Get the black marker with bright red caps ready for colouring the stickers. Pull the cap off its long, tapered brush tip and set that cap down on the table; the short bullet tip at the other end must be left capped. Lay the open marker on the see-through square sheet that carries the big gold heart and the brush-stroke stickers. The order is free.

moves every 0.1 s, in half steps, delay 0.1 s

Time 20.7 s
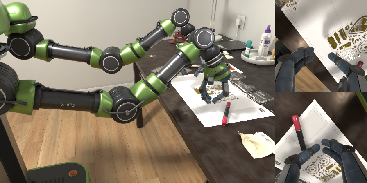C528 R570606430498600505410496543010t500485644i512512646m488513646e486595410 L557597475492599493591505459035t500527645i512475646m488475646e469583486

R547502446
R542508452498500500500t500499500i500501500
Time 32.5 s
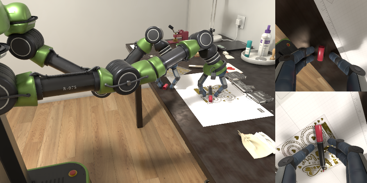C528 R576615459497600502403496525032t500475645i512524646m488524647e486575422 L531615482493600494592504461035t500528646i512476647m488476647e454616489

R496456496t500487500i500513500m500513500 L498460500502498498500t500513500i500486500m500486500
R494438492t500480500i500520500m500520500 L496442498t500520500i500479500m500479500
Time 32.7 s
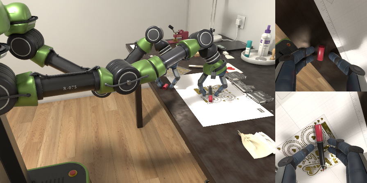C528 R576614459496600502403496525034t500474645i512525646m488525647e486575423 L531614482492600494592505461036t500528646i512475647m488475647e454615489

R489424483t500476500i500524500m500525500 L498428498504500494500t500522500i500476500m500476500
R483416473i500518500 L498422498504500492500
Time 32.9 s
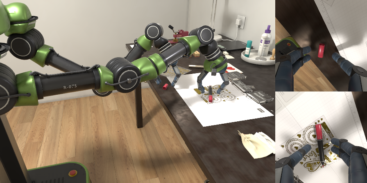C528 R576610459496600502403496525055t500463646i512535647m488535647e486573422 L531610482493600494592504462058t500539646i512464647m488464647e456613489

R480418465 L498424498504500492500m500491499
R478422461 L496430498504500492500
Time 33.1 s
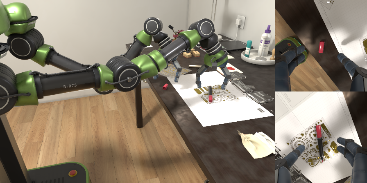C528 R575603457497600502403496525084t500449646i512549647m488550647e487572422 L531604482495600495592503462084t500552646i512450647m488450647e458610489

R480438463 L496444498504500492500
R483454471 L496458498504500494500
